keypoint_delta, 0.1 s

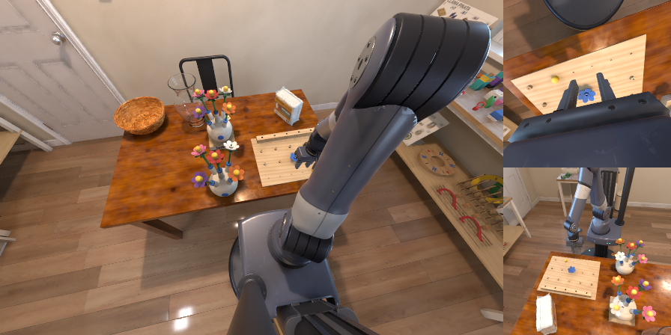R 221 624 376, -8 100 5, -98 -7 -18, 37. Base. Head -8 60. Camera 745, 0 86 50, 100 0 0

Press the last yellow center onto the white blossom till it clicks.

R539530521513498493513503493
